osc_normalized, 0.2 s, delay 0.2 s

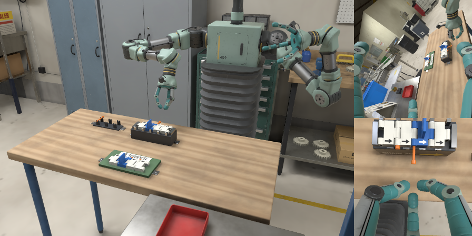R 459 -238 1012, 46 1 -89, -42 -88 -23, 15, tips 0 -14 146, 14 8 146, -13 8 146. L 377 220 1321, 49 -86 -12, -83 -42 -37, 142, tips 0 82 147, 71 -41 147, -71 -41 147. Base. Camera 1649 290 1571, -84 -33 -43, -36 93 -1

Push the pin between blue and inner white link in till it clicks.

[-0.011, 0.001, -0.019, -0.004, 0.032, -0.009, 0.99, 0.000, 0.020, 0.000, -0.020, -0.011, 0.001, 0.014, -0.011, 0.001, 0.000, 0.000, 0.000, 0.000, 0.000, 0.000, -1.00, 0.000, 0.000, 0.000, 0.000, 0.000, 0.000, 0.000, 0.000, 0.000, 0.000, 0.000, 0.000]
